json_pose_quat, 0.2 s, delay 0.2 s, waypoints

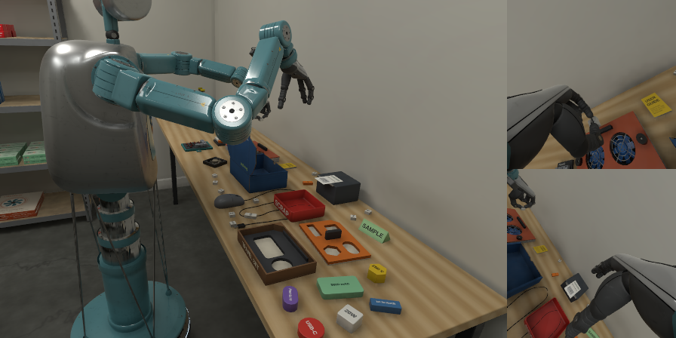R 560 -225 1167, 3 1 -100, 94 33 3, 96, tips 15 -12 123, 21 106 124, 4 106 125. L 646 233 1001, 4 1 -100, -94 -33 -4, 6, tips 17 -32 107, 18 -60 108, 6 -45 63. Base. Camera 61 -1138 1358, 35 86 -38, 93 -36 3
{"right": {"position": [0.560, -0.225, 1.167], "rotation": [0.009, 0.577, 0.817, 0.015], "gripper": 0.096, "thumb": [0.015, -0.012, 0.123], "index": [0.021, 0.106, 0.124], "middle": [0.004, 0.106, 0.125]}, "left": {"position": [0.646, 0.233, 1.001], "rotation": [0.015, -0.814, 0.580, -0.011], "gripper": 0.006, "thumb": [0.017, -0.032, 0.107], "index": [0.018, -0.060, 0.108], "middle": [0.006, -0.045, 0.063]}, "base": [0.000, 0.000, 0.000]}

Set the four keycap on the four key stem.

{"right": {"position": [0.560, -0.224, 1.167]}, "left": {"position": [0.626, 0.340, 0.973], "rotation": [0.015, -0.792, 0.610, -0.011], "gripper": 0.000, "thumb": [0.017, -0.037, 0.104], "index": [0.019, -0.054, 0.105], "middle": [0.007, -0.044, 0.063]}, "base": [0.000, -0.001, 0.000]}
